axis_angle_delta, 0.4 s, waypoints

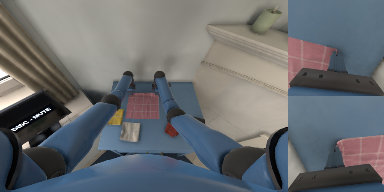R 642 -109 224, 5 0 -100, -100 -2 -5, 2. L 666 117 190, 0 0 -100, 100 2 0, 2. Base. Head 0 56. Camera 101 0 987, 56 0 -83, 0 -100 0

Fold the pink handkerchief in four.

right position: -0.6 0.0 0.8; rotation: 0.01 -0.66 -0.75 3.3; gripper: 0.0
left position: -2.1 0.2 3.6; rotation: -0.01 -0.84 -0.54 4.9; gripper: 0.0
base: 0.0 0.0 0.0
